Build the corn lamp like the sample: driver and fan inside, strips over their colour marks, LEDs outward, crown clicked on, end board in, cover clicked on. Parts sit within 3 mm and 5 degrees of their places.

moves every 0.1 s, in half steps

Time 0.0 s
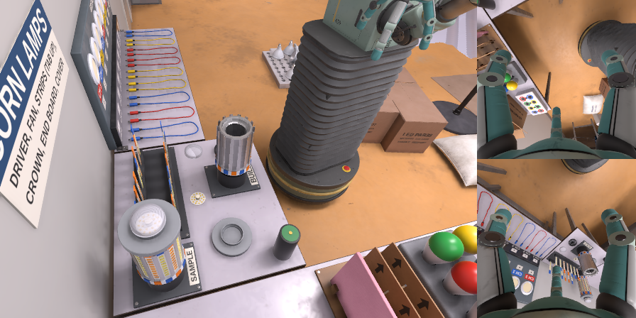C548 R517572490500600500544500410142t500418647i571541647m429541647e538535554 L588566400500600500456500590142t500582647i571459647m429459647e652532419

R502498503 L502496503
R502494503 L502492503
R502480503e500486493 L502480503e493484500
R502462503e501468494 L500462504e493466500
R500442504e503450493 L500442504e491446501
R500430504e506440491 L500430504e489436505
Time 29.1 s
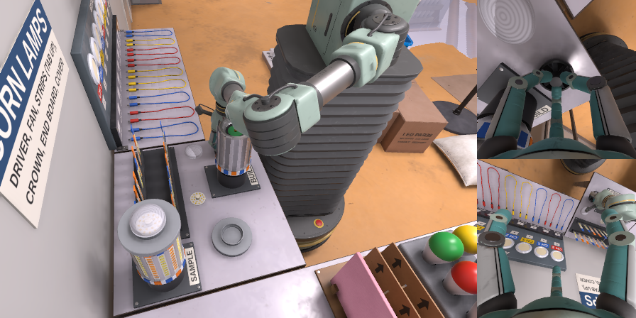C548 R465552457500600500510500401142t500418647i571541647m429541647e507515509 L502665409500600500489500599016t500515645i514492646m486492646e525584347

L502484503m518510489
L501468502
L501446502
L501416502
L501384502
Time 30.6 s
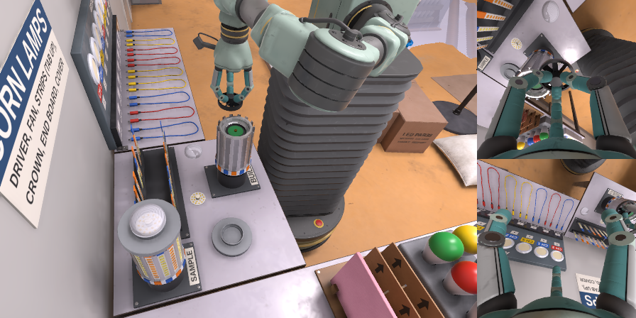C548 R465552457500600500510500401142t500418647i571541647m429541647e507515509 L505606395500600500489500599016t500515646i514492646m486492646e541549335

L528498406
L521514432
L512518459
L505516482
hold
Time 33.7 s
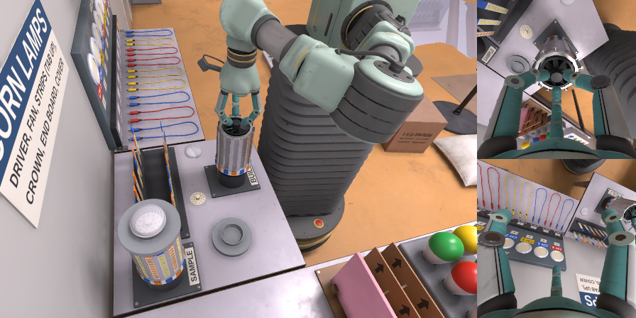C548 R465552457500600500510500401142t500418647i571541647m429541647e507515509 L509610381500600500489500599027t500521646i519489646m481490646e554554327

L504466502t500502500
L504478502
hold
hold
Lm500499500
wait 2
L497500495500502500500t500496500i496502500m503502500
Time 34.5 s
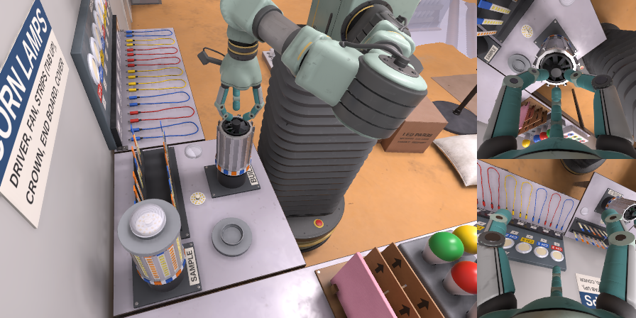C548 R465552457500600500510500401142t500418647i571541647m429541647e507515509 L509607381500600500489500599030t500523646i520489646m480488646e554552328

L489502486
L473510465500508500500m503502500
L457518447500512500500t500499500
L437528419500518500500t500494498i492504497m508505497
L420534399498522501500t500499499i498501499m502501499
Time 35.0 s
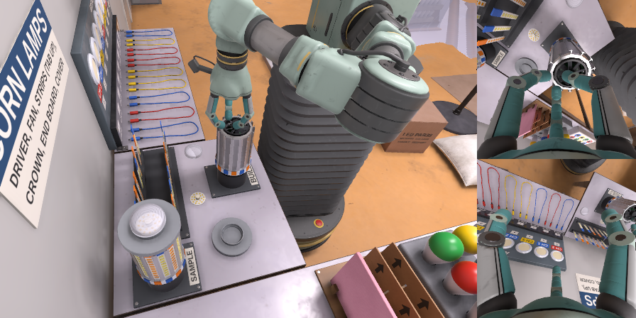C548 R465552457500600500510500401142t500418647i571541647m429541647e507515509 L503610374501600501495499600020t500518646i515491646m484491646e555554327

L409540383498526501500t500493498i491505496m509505496
L406544377498528501500t500500501i499501500m501501500
L406550377498528501500t500494498i492505497m508504497
L410558384499528503500t500504502i506497503m495497503
L422566400499526503500
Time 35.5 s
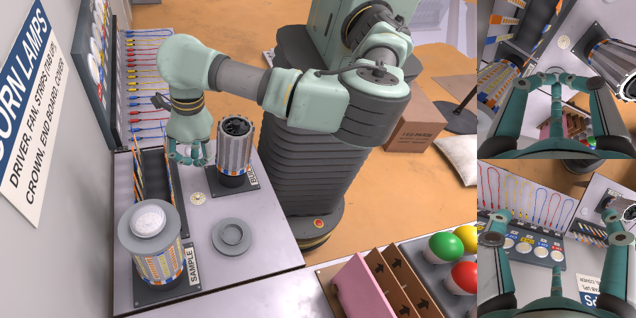C548 R465552457500600500510500401142t500418647i571541647m429541647e507515509 L484619349501600501513499599006t500513644i508495643m491495643e551557328

L437572419499522503500
L461568449498516501500
L479560475
L493542493
L500524500
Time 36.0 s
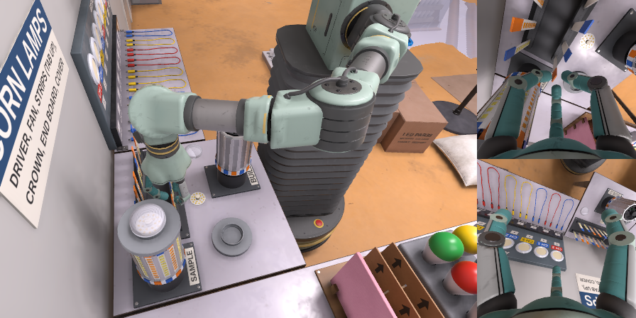C548 R465552457500600500510500401142t500418647i571541647m429541647e507515509 L475633338501600500524499597019t500518647i515491646m485491646e544563331

hold
L502502503
hold
hold
hold
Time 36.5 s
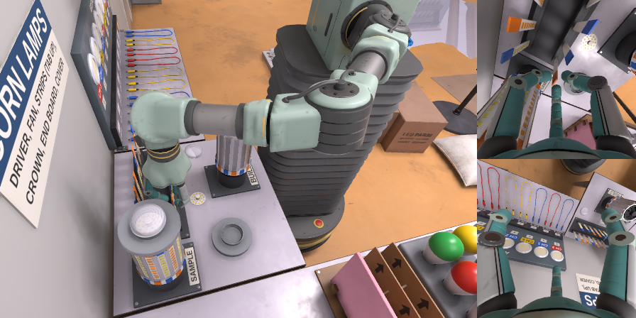C548 R465552457500600500510500401142t500418647i571541647m429541647e507515509 L475635338500600500524500597019t500518647i515491646m485491646e544564331

hold
Lt500495500i496502500m504502500
L502498503
Lt500495500i496502500m504503500
Lt500495500i496502500m504503500
Lt500495500i496502500m504503500
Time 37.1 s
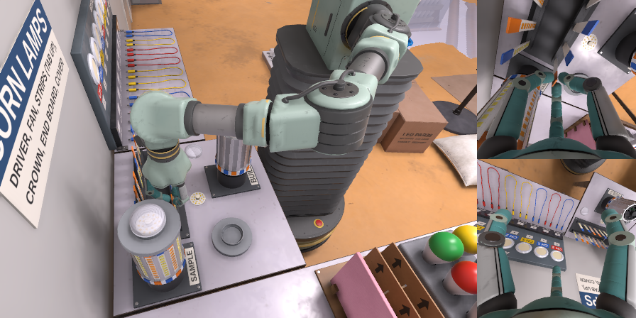C548 R465552457500600500510500401142t500418647i571541647m429541647e507515509 L475635338500600500524500597008t500511647i511494647m489494647e544564331

L502496503t500495500i496503500m504502500
L502488503t500495500i495503500m505502500
L502476503t500500499i500500499m505503500
L502452503t500498499i497502498m502501499
L504426502t500492496i490506494m508504495
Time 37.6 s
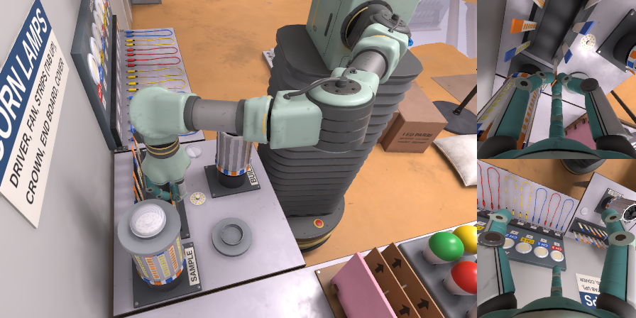C548 R465552457500600500510500401142t500418647i571541647m429541647e507515509 L475631338500600500524500597003t500509647i510494647m493497647e544563331

L511394510t500486493i483511489m514507489e509446504
L520370520498500501500t500484491i479513486m519510486
L535356537499500503500m518510487
L552356552t500486492
L568368566i481512487
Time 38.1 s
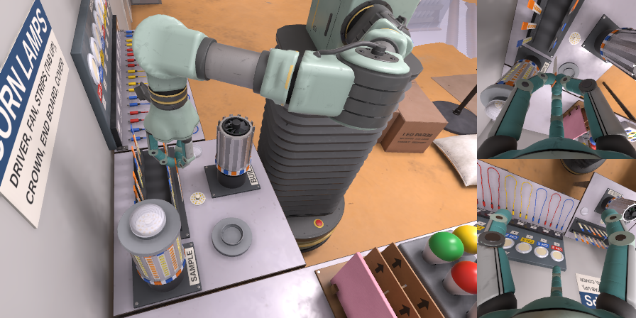C548 R465552457500600500510500401142t500418647i571541647m429541647e507515509 L480606343499600500524501597000t500507646i508495646m494497646e550551330

L579380580498500501500
L587392589
L593400595498500501500
L598410599
L601418604501500502500
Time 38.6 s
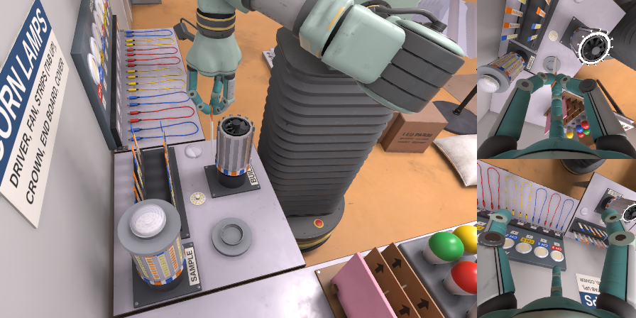C548 R465552457500600500510500401142t500418647i571541647m429541647e507515509 L498585361497600499524502597000t500507646i508494647m494497646e559542328

L602426606
L602436606501500502500
L594450596
L584466584
L562490565
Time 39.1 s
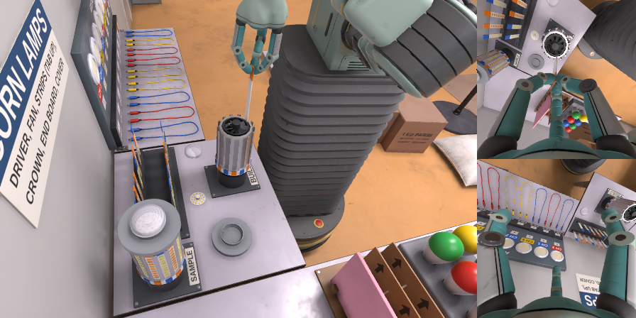C548 R465552457500600500510500401142t500418647i571541647m429541647e507515509 L516574380495600499524502597000t500507646i508494646m494497646e562536330

L542510544
L523518525
L510514512500500500500
hold
L502502503
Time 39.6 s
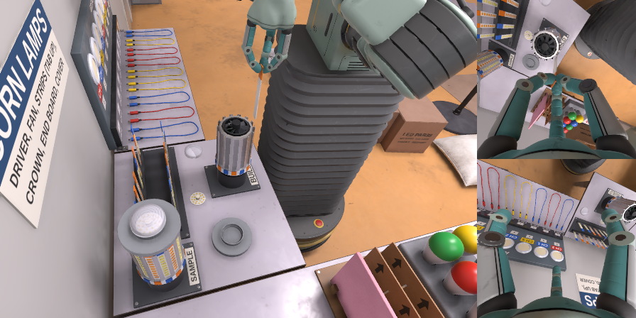C548 R465552456500600500510500401142t500418647i571541647m429541647e507515509 L520577384496600499524502597000t500507646i508494647m494497646e561536330

hold
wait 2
L503500505504500500500
L503500508507502500500
L503502508
L502502506504502502500
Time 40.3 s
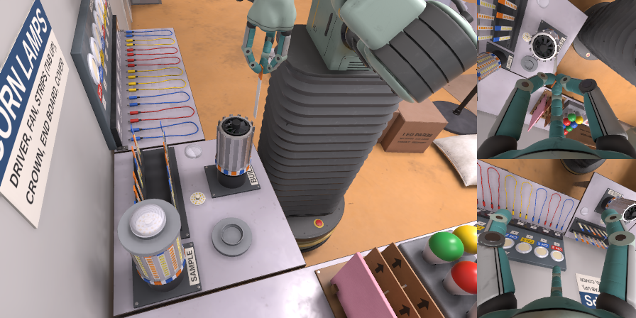C548 R465552457500600500510500401142t500418647i571541647m429541647e507515509 L520578385496600502524499597000t500507646i508494647m494497646e561538329

L502510503
L502518503
L502530503
L501538502
L501548502
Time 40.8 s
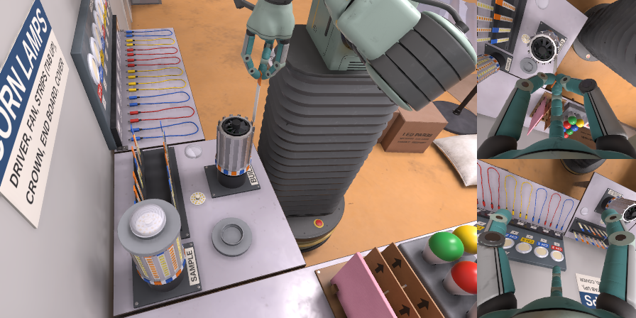C548 R465552457500600500510500401142t500418647i571541647m429541647e507515509 L520582385495600502525499597000t500507646i508494647m494497646e561540328

L501558502
L504572502e500534488
L504584502e498538489
L504594502
L502596503
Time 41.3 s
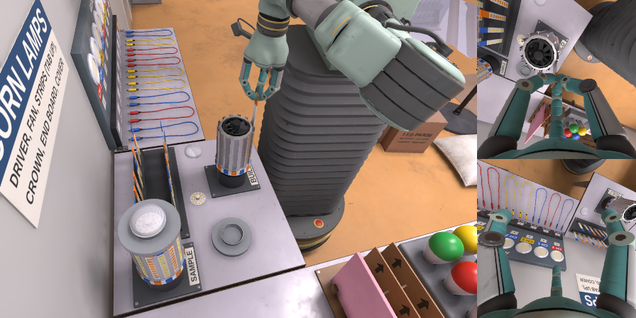C548 R465552457500600500510500401142t500418647i571541647m429541647e507515509 L520597385495600502525499597000t500507646i508494646m494497646e561547326

L502586503
L502572503
L504552502
L504536502
L502520503
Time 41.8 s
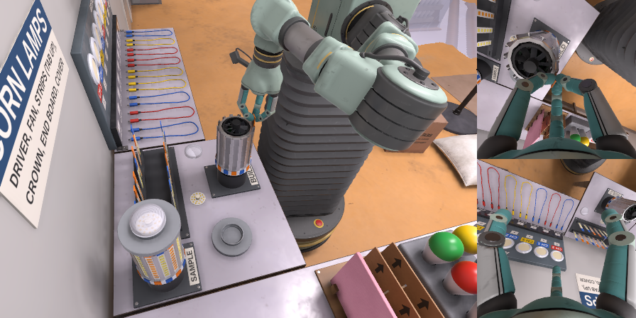C548 R465552457500600500510500401142t500418647i571541647m429541647e507515509 L520612385495600502525499597000t500507646i508494646m494497646e560554325

hold
L501502502i482513488
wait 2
Lt500489494i486510491m513507491
L502500503t500496498i495503497m505502497
Lt500501500i501500500m499500500
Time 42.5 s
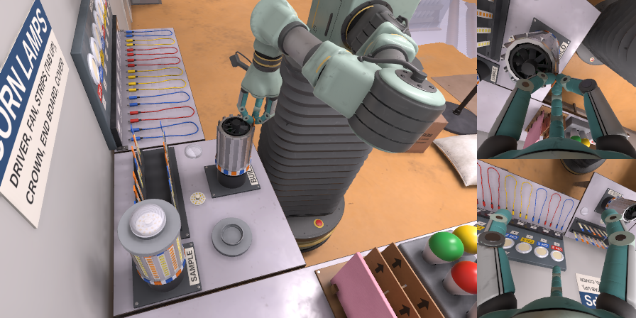C548 R465552457500600500510500401142t500418647i571541647m429541647e507515509 L520614385495600502525499597000t500507646i508494647m494497646e560555324

Lt500502500i502499500m498499500
Lt500503500i502499500m497498500
Lt500504500i503498500m497498500
Lt500508500i507496499m493495500
Li505498499
